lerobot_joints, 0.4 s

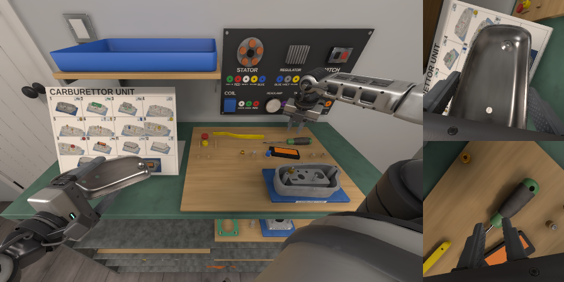R joints 82 94 -87 90 -101 79 67, 352 -600 88, 8 -20 -98, -93 -37 0, 24. L joints 95 48 -128 129 -36 -42 -141, 446 45 136, 71 -68 -20, -25 3 -97, 89. Torso joints 405. Base. Head -33 40. Camera 112 -46 447, 64 -42 -64, -54 -84 0
{"right_j1.pos": 82.0, "right_j2.pos": 93.7, "right_j3.pos": -87.5, "right_j4.pos": 90.2, "right_j5.pos": -101.1, "right_j6.pos": 79.5, "right_j7.pos": 66.5, "right_grip.pos": 22, "left_j1.pos": 94.6, "left_j2.pos": 48.1, "left_j3.pos": -128.5, "left_j4.pos": 129.2, "left_j5.pos": -35.9, "left_j6.pos": -42.4, "left_j7.pos": -141.4, "left_grip.pos": 81, "t1.pos": 404.7, "forward.pos": 0.0, "left.pos": 0.0, "turn_left.pos": 0.0, "pan.pos": -33.0, "tilt.pos": 40.0}

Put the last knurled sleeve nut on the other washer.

{"right_j1.pos": 82.3, "right_j2.pos": 83.4, "right_j3.pos": -94.1, "right_j4.pos": 64.9, "right_j5.pos": -97.0, "right_j6.pos": 63.0, "right_j7.pos": 35.1, "right_grip.pos": 22, "left_j1.pos": 94.3, "left_j2.pos": 48.1, "left_j3.pos": -128.4, "left_j4.pos": 129.1, "left_j5.pos": -36.5, "left_j6.pos": -42.5, "left_j7.pos": -141.2, "left_grip.pos": 72, "t1.pos": 406.5, "forward.pos": 0.0, "left.pos": 0.0, "turn_left.pos": 0.0, "pan.pos": -32.9, "tilt.pos": 40.0}
